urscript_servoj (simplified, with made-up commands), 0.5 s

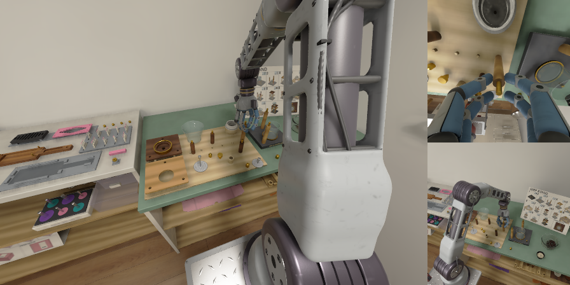R joints 15 29 101 -7 63 69, 781 -154 911, -25 -4 -97, 17 -99 0, 18, tips 18 -17 147, 18 18 147, -18 17 147, -18 -17 146. Torso joints 336. Head -18 43. Camera 315 164 1313, 70 -23 -68, -31 -95 0
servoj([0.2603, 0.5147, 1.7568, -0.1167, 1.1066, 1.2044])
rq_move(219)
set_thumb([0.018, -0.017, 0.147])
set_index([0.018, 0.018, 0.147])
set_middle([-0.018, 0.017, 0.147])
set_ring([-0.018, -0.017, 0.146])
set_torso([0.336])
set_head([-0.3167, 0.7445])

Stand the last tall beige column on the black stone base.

rq_move(255)
set_thumb([0.018, 0.006, 0.136])
set_index([0.018, -0.015, 0.130])
set_middle([-0.018, -0.014, 0.130])
set_ring([-0.018, 0.014, 0.130])
set_head([-0.3194, 0.7440])
